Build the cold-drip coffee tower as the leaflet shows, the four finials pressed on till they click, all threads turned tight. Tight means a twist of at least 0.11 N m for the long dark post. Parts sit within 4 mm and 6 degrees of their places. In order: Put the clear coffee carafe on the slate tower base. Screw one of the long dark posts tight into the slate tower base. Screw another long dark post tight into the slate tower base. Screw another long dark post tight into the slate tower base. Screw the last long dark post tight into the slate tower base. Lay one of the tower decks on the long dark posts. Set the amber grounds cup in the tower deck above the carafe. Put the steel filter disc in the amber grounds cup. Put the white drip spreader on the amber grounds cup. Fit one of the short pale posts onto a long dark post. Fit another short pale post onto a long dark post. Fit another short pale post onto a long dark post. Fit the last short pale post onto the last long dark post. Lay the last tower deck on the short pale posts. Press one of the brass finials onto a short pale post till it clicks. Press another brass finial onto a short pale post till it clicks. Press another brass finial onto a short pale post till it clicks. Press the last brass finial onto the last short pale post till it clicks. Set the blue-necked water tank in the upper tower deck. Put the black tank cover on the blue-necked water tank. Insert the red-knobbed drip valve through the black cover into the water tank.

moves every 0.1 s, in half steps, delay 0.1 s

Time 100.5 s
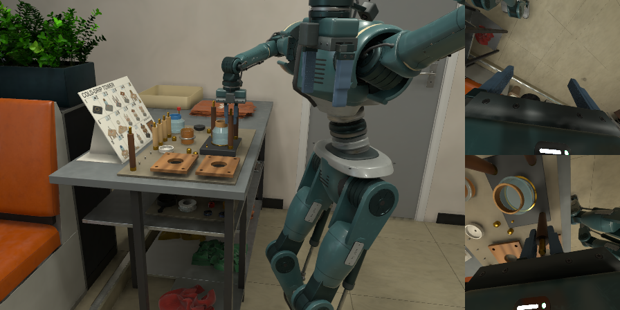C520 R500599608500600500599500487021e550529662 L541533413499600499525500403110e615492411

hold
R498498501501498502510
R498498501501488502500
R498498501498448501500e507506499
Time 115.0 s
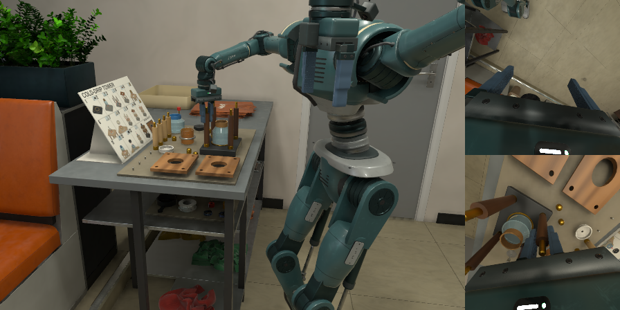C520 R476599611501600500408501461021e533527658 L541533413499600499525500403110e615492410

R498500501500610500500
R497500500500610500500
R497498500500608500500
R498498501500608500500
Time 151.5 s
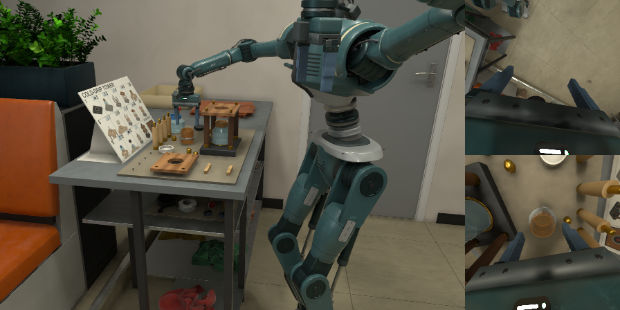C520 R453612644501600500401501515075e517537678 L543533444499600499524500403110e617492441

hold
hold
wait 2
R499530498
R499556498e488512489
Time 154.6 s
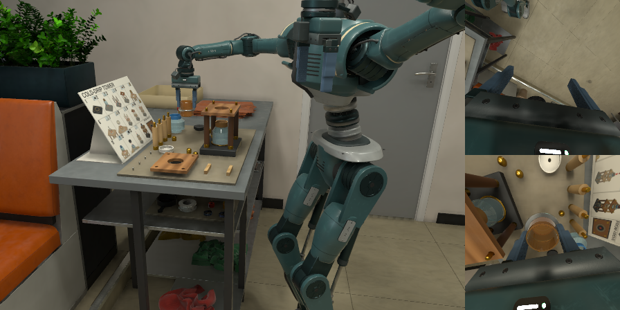C520 R454589643500600499401501516055e519531680 L543533444499600499524500403110e617492441

R554422474500512500500
R579452461499518498500
R596480453499520498500
R603498446499520498500
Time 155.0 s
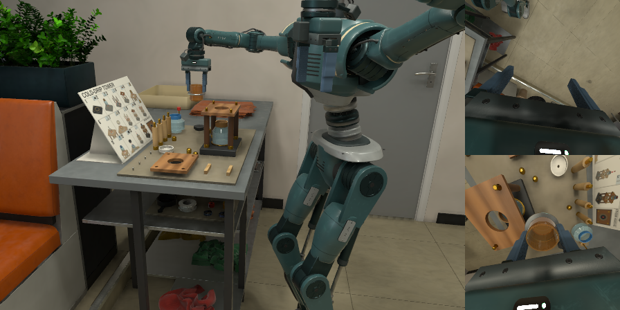C520 R467574637500600499403500525055e525527684 L543533444499600499524500403110e617492441

R600508449499520498500
R588512456500518497500
R564516468500512497500
R538520480499508498500
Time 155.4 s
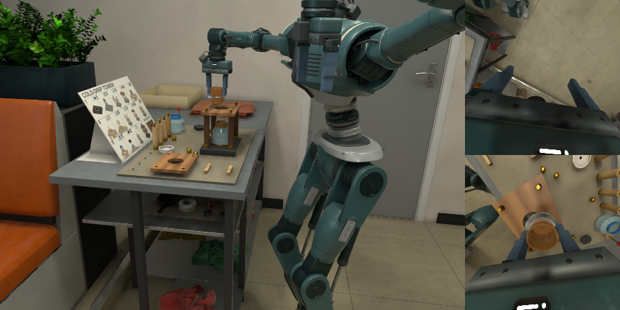C520 R487575627500600500407500538055e532527688 L543533444499600499524500403110e617492441

R518516490
R506506495
hold
hold
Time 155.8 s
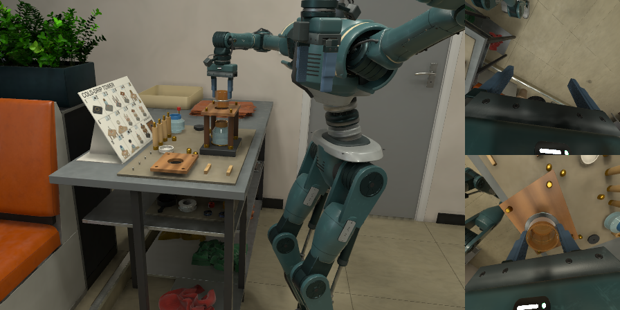C520 R491578625501600500409501540055e533527688 L543533444499600499524500403110e617492441

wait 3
R500502503
R498504504
R498506504
R500508503
R500510500
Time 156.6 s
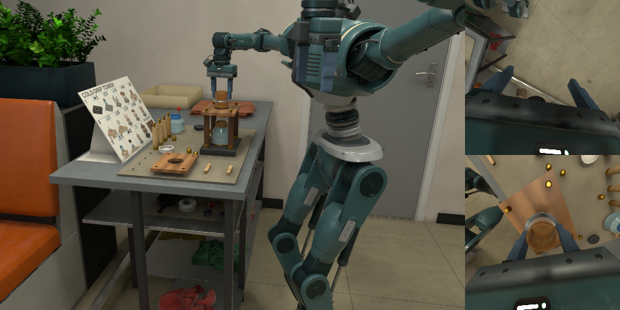C520 R491578626501600500408501540055e534527688 L543533444499600499524500403110e617492441

R500510500
R500510500
R500510500
R500510500
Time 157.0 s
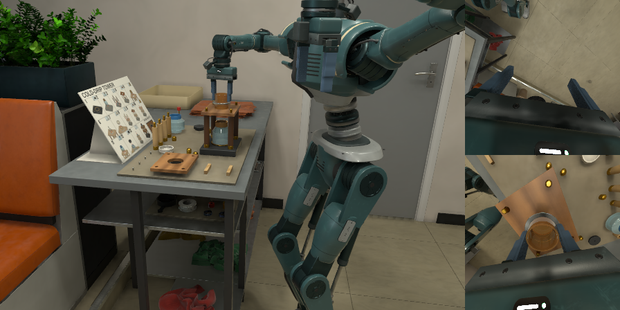C520 R491581626501600500408501540055e534527688 L543533444499600499524500403110e617492441

R500510500
R500510500
R500510500
R500510500
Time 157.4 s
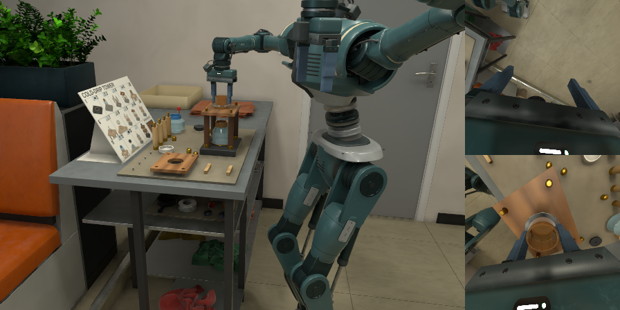C520 R491583626501600499408501540055e534528688 L543533444499600499524500403110e617492441

R500510500
R500510500
R500512500
hold
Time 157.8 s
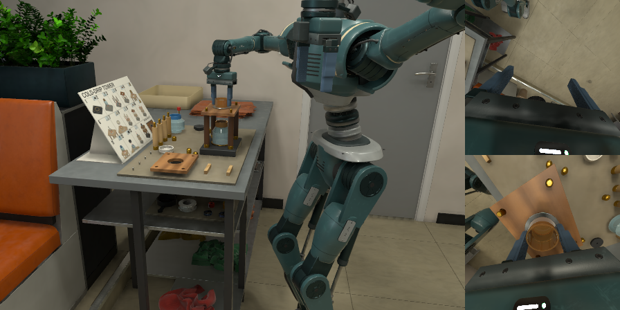C520 R491586626501600499408501540055e534528688 L543533444499600499524500403110e617492441

R500500500
hold
hold
hold
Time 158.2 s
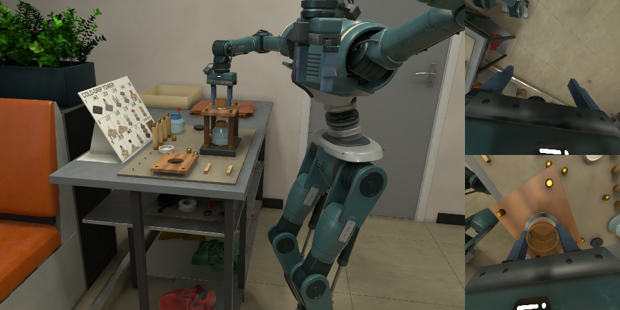C520 R491586626501600500408501540055e534528688 L543533444499600499524500403110e617492441

hold
hold
R500500500500500500513
hold
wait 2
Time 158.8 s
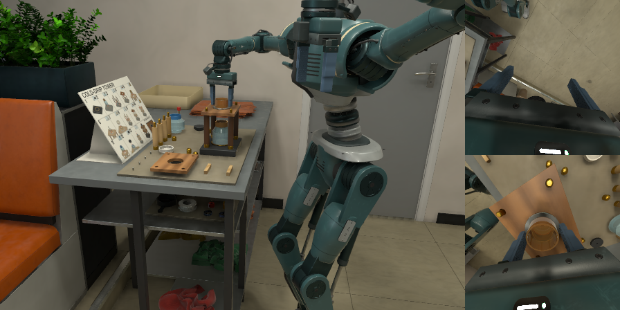C520 R491586626501600500408501540068e534528688 L543533444499600499524500403110e617492441

hold
hold
R501468504500502500500
R502440512500504500500
R502446537500514500500
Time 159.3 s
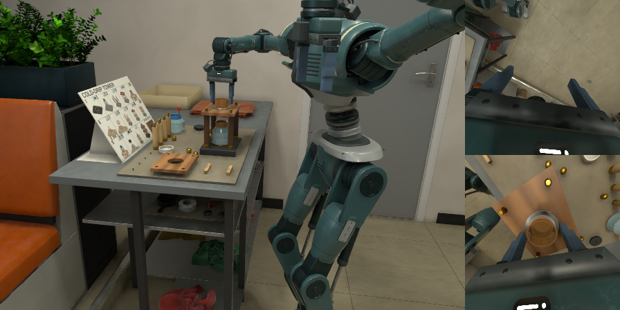C520 R491581627500600500409501541068e534527688 L543533444499600499524500403110e617492441

R503472567500524500464
R504508593500532500500
R505536610500538500500
R504550613500538500500
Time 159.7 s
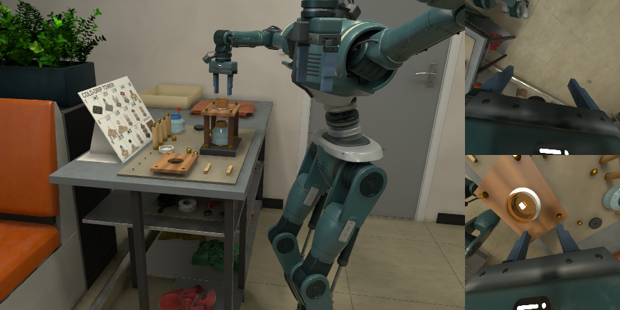C520 R491579646500600499421501562045e551523693 L543533444499600499524500403110e617492441

R506556609501538502500e568488507
R505566589501532502500
R502576566500522500500
R500584541502514499500
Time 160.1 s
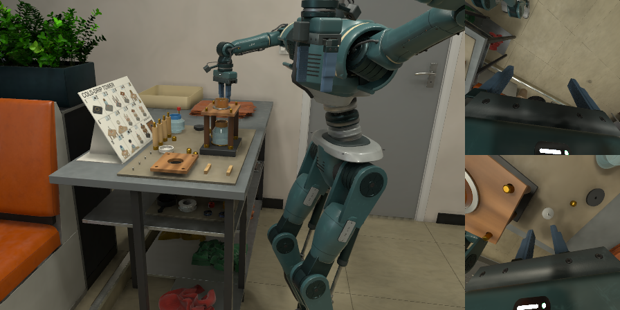C520 R492594666500600499438501579032e561521694 L543533444499600499524500403110e617492441

R501584520501508502500
R501574507
R501556502
R500532500
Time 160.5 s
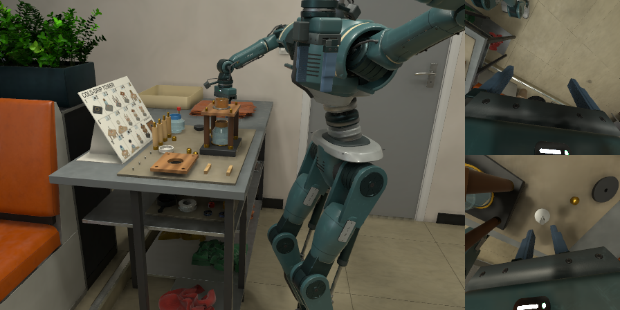C520 R492609669500600499441500581032e557521694 L543533444499600499524500403110e617492441

hold
hold
hold
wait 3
R499530498502500499500
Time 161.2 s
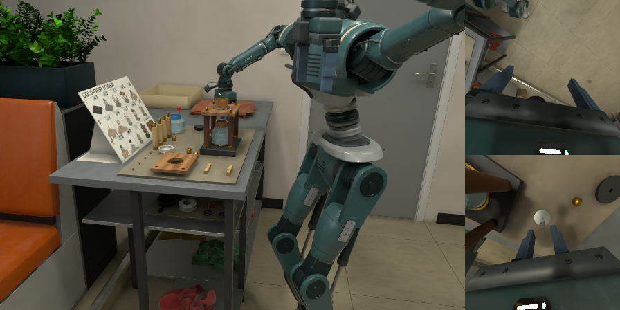C520 R492612669500600500441500581032e556522694 L543533444499600499524500403110e617492441

R497556497
R499554498500500497500
R500536500
R500518500
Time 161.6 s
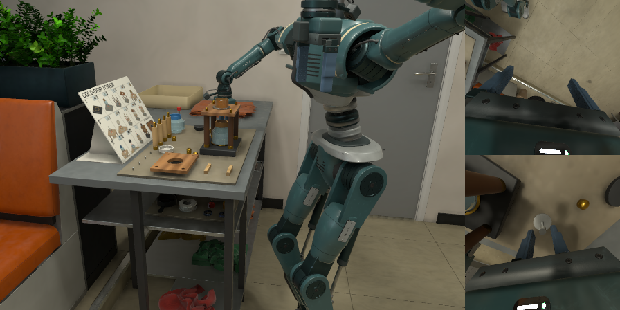C520 R492621668501600500441501581032e550524693 L543533444499600499524500403110e617492441

hold
hold
R500500500500498500468
hold
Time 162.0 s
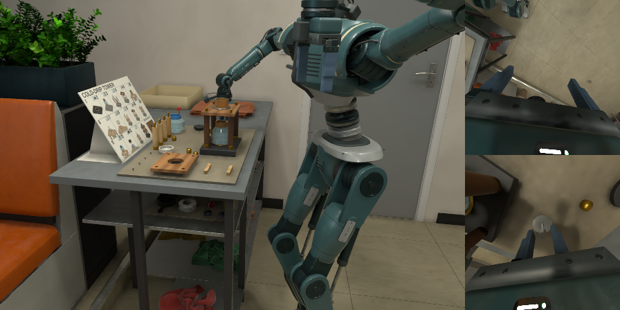C520 R492623668501600500441501581032e549525693 L543533444499600499524500403110e617492441

hold
hold
hold
hold
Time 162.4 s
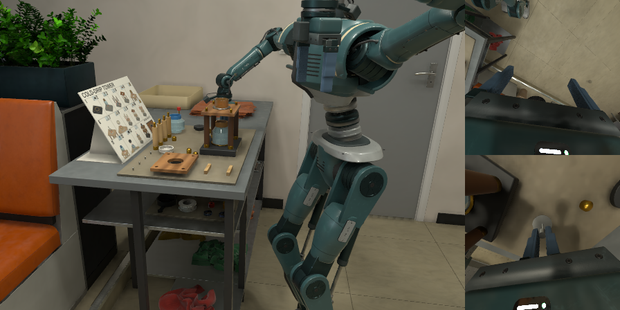C520 R492623669501600500440501580013e549525693 L543533444499600499524500403110e617492441

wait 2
R499472498
R499442498
R503414500500502500500
R502392499e548486505
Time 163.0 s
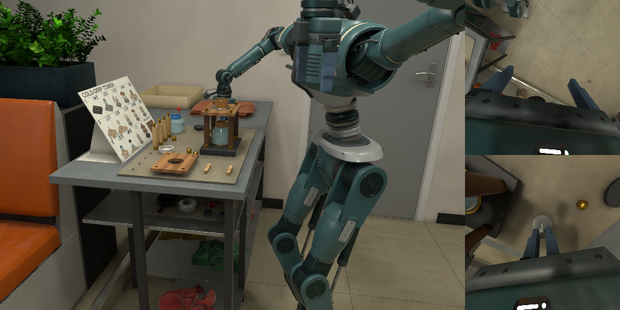C520 R492617668501600500440500580013e552523693 L543533444499600499524500403110e617492441

R500382500e544494503
R500382497e535498502
R500384487
R497390471
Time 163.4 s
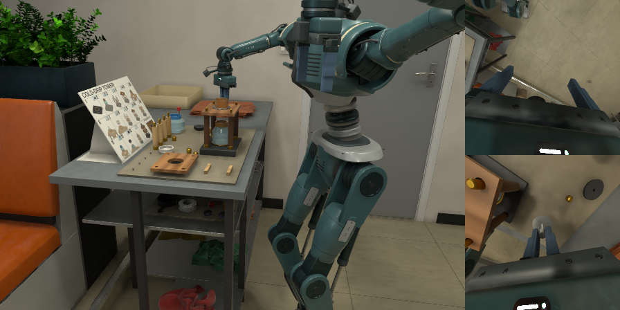C520 R492591668500600500441500581013e562521694 L543533444499600499524500403110e617492441

R497410440
R496436410
R495458390
R495472383
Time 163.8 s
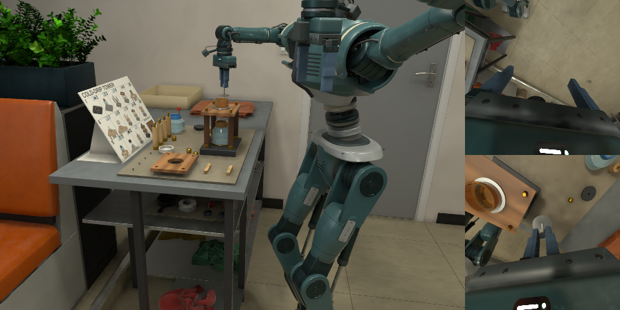C520 R492571656501600501441500581013e557522694 L543533444499600499524500403110e617492441

R494482389
R494488401
R497500427
R499510457
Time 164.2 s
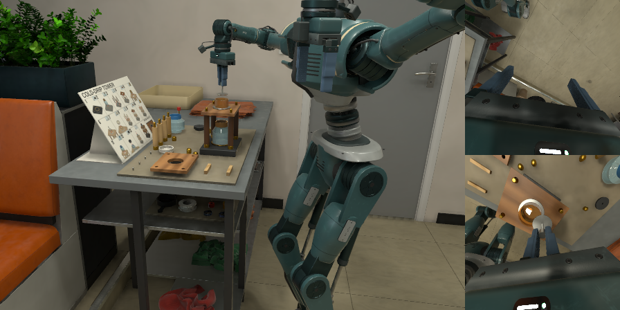C520 R491567630501600501441500581013e534526688 L543533444499600499524500403110e617492441

R500508482
R501504494
hold
hold
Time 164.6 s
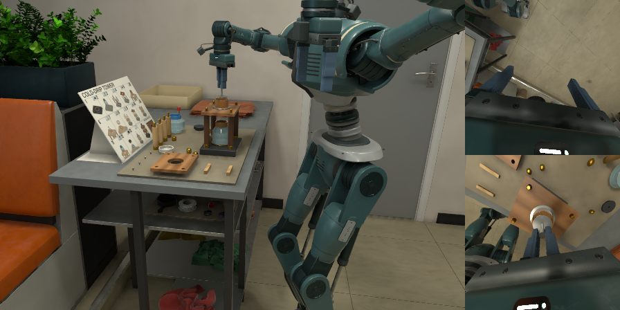C520 R491568626501600500441500581013e532527687 L543533444499600499524500403110e617492441

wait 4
R498502501
R498506501
R498510501
R500510500501500502500
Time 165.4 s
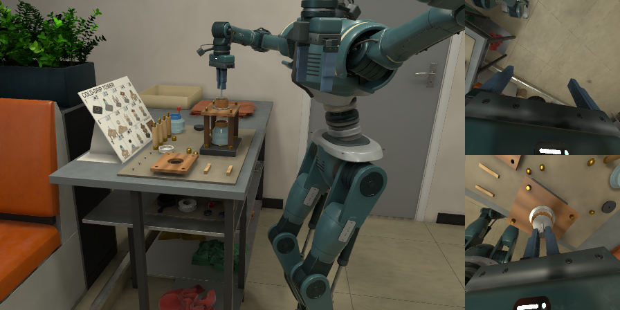C520 R490569626501600500441500581013e532527688 L543533444499600499524500403110e617492441

R500510500
R500510500
R500510500
R500508500
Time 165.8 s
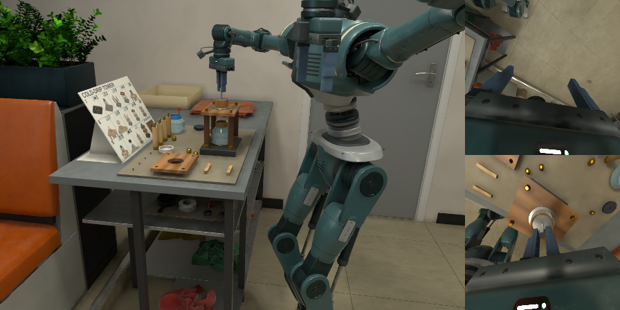C520 R490572626501600501441500581013e532527688 L543533444499600499524500403110e617492441

hold
hold
hold
R500518500
R500538500
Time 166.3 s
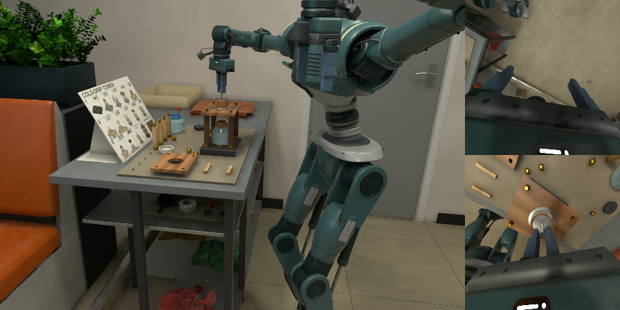C520 R490573626500600501441500581013e532527688 L543533444499600499524500403110e617492441

R501544502
R500540500
R502530499
R500520500
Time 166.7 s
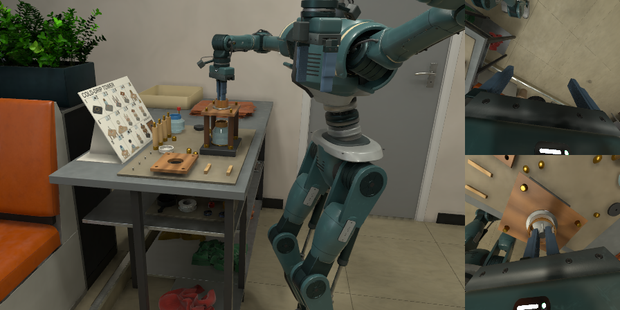C520 R490581626501600501441500581013e533528688 L543533444499600499524500403110e617492441

R500510500
hold
hold
R500500500500500500510
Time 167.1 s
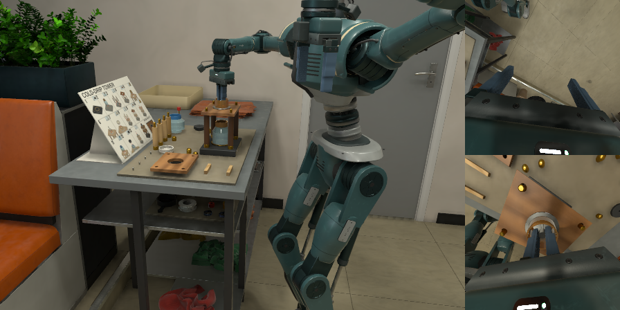C520 R491584626500600501441500581013e533529688 L543533444499600499524500403110e617492441

R500500500500500500507
hold
hold
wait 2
R500490500
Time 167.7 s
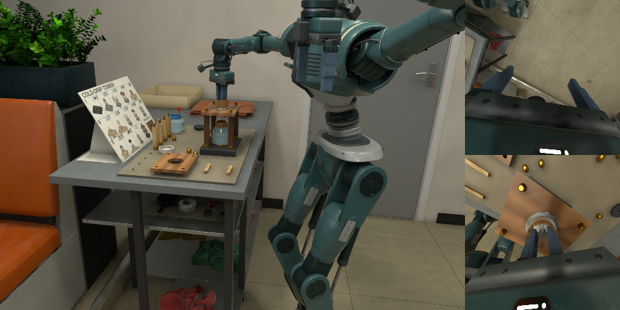C520 R491584626500600501441500581020e533529688 L543533444499600499524500403110e617492441

R500478500
R500468500
R497460500500498500500
R487462497502490499500
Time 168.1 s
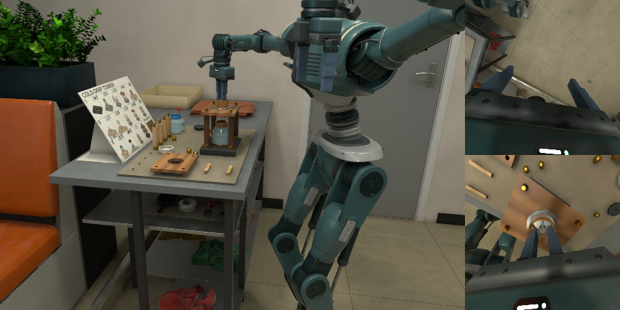C520 R490579626500600501441500581020e533528688 L543533444499600499524500403110e617492441

R471472493503476500540
R440498487504452502540e450504477
R414524480506430501540
R399540477507418502540
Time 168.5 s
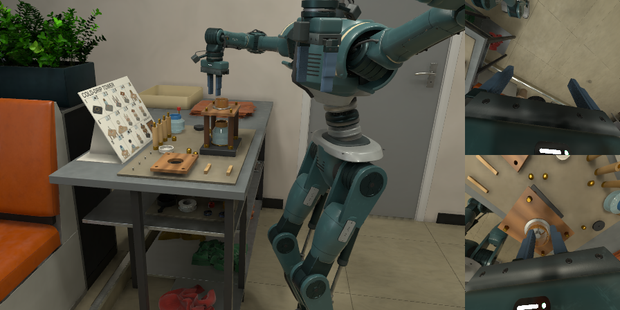C520 R481575624499600503421498561035e526528685 L543533444499600499524500403110e617492441

R396548477508414501540
R394550478508412501532
R393552477510412500500
R396554477510416500500
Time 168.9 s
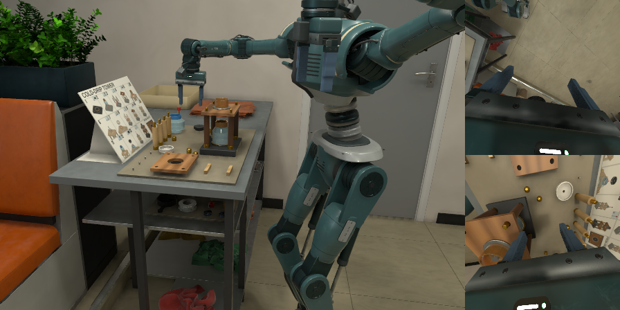C520 R458586618497600507400497500071e511533673 L543533444499600499524500403110e617492441

R401560477510420500500
R422568484510436500500
R446576490507454499500
R468582495504474502500
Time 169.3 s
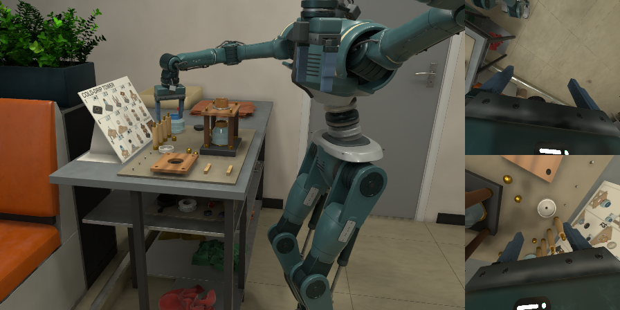C520 R438602613493599512416501446080e498540657 L543533444499600499524500403110e617492441

R485582497501488502500
R494572499501494502500
R498558501
R500532500
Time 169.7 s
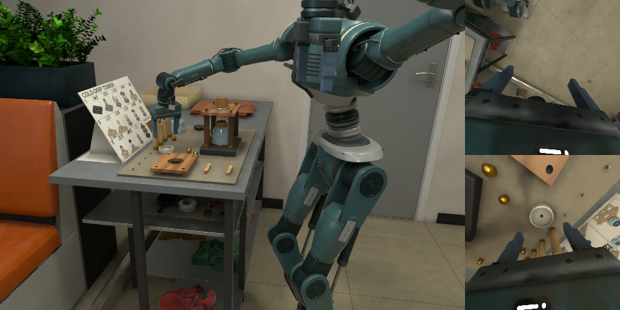C520 R436616613492599512420501441080e497545653 L543533444499600499524500403110e617492441

R500510500
hold
hold
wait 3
R500520497497500500500
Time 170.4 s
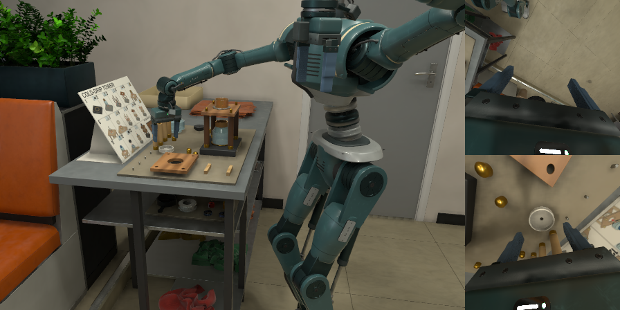C520 R436618613492599512419500441080e498546653 L543533444499600499524500403110e617492441

R502540496496502498500
R503544497
R500538500
R500530500
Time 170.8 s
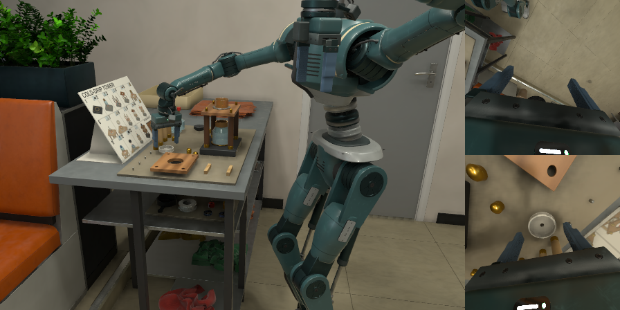C520 R436625613493599511419500441080e498549651 L543533444499600499524500403110e617492441

R500522500
hold
R500504500
R500500500500498500460
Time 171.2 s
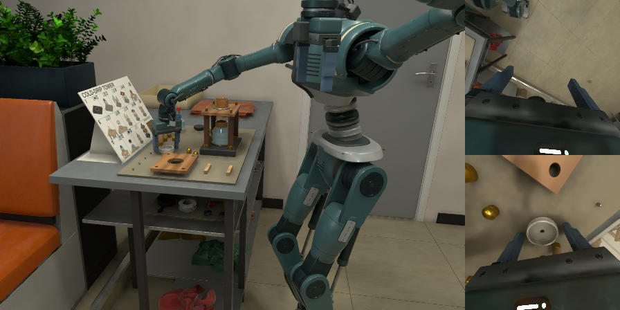C520 R436630613493599511419500441080e498551650 L543533444499600499524500403110e617492441

R500500500500498500460
R500500500500500500460
R500500500500500500460
R500500500500500500460
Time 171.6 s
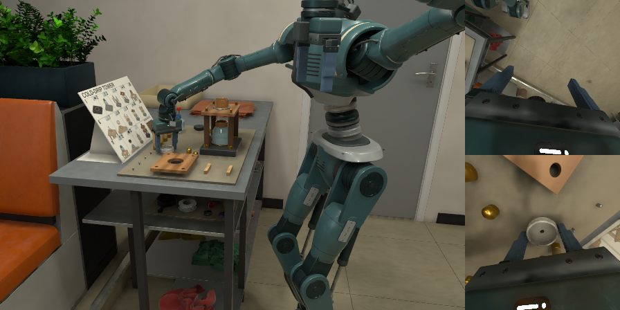C520 R436630613492599511419500441059e498551650 L543533444499600499524500403110e617492441

R500500500500500500490
R500500500500500500490
R500500500500500500490
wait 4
R500468500
R502434499
R503402500
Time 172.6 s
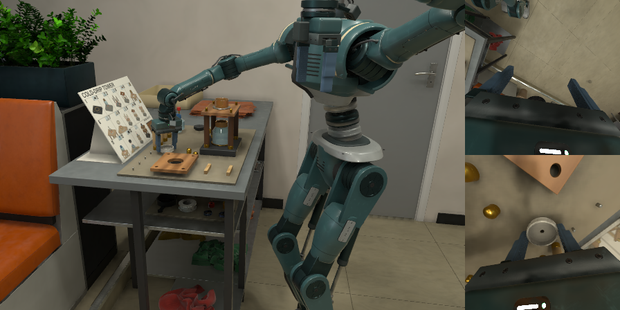C520 R436625613492599511419500441058e498548652 L543533444499600499524500403110e617492441

R508386501
R528382506499502498500e509444539
R553392511
R579410518
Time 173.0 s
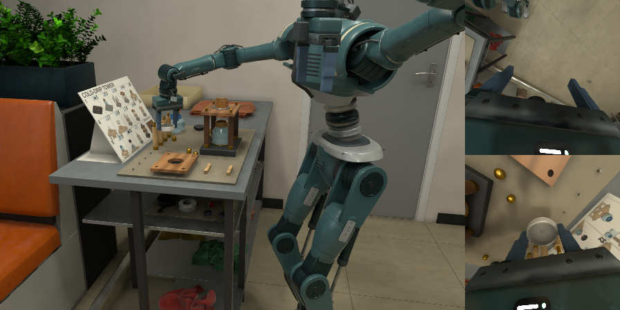C520 R439604613492599510419499441058e499540658 L543533444499600499524500403110e617492441

R596428522
R607438523
R610442524
R611440525
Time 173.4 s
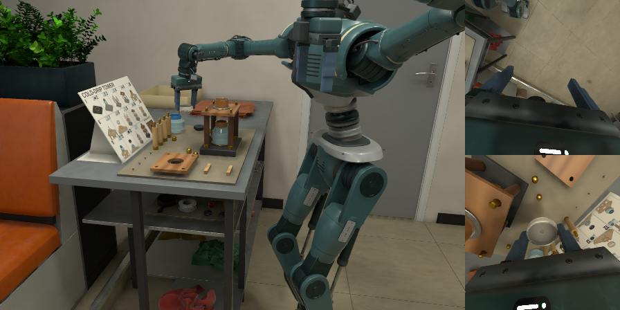C520 R458586618491599510419499441058e509533672 L543533444499600499524500403110e617492441

R610444527
R601454523
R588468519
R561496512
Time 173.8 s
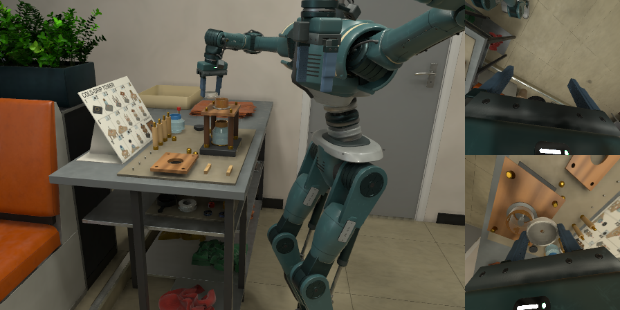C520 R484573624491599510419499441058e527528685 L543533444499600500524500403110e617492441

R535520508
R514520504
hold
hold
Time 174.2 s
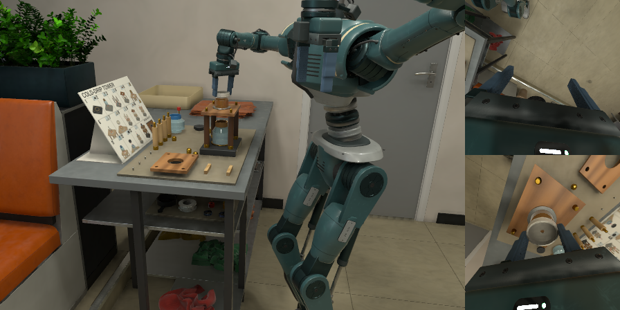C520 R491575626492599511419500441058e530528687 L543533444499600499524500403110e617492441

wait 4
R498502501
R497504503
R497506503
R498508501
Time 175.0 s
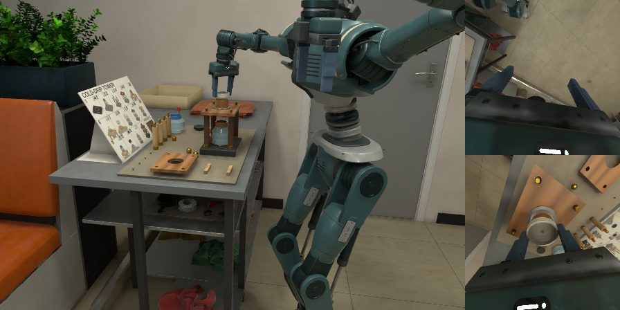C520 R491576626492599511419500441058e530528687 L543533444499600499524500403110e617492441

R498510501
R500512500
R500512500
R500510500
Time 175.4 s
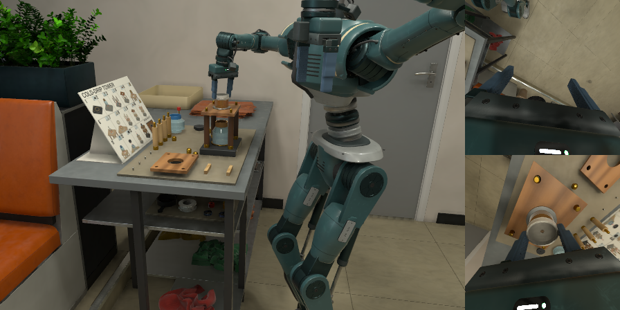C520 R490578626492599510419500441058e530528687 L543533444499600499524500403110e617492441

R500508500
R500500500
hold
hold
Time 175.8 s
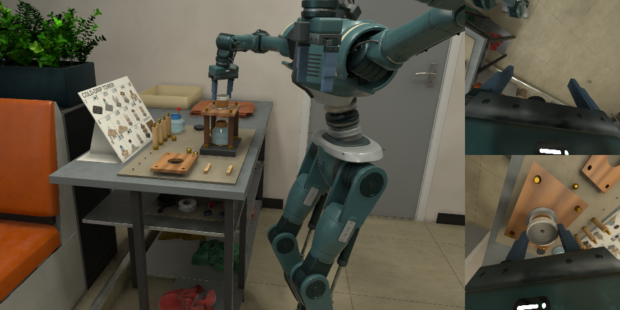C520 R490579626492599511419500441058e530528687 L543533444499600499524500403110e617492441

hold
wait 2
R500500500500500500514
hold
hold
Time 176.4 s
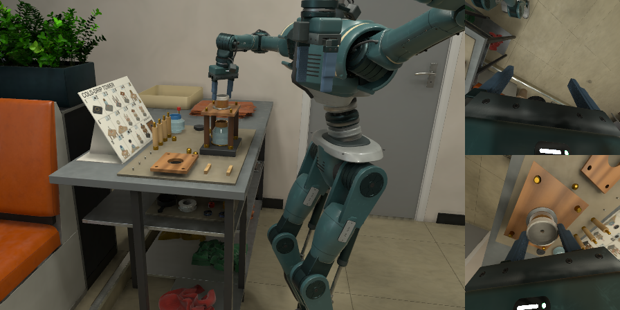C520 R490579626492599511419500441063e530528687 L543533444499600499524500403110e617492441

hold
hold
hold
R494472502500498500500
R484448503
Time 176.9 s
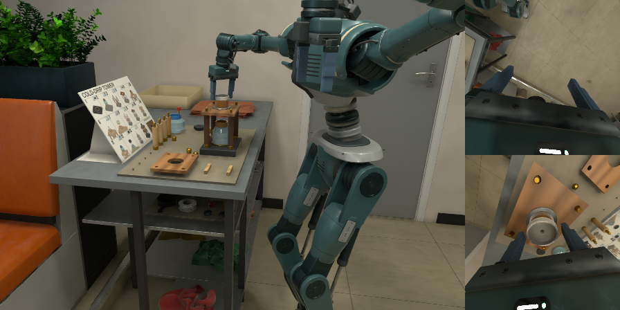C520 R490578626493599511419500441072e530528687 L543533444499600499524500403110e617492441

R454460507499494498500
R422488512496490495460
R402516516496488495460
R390538518496488495462
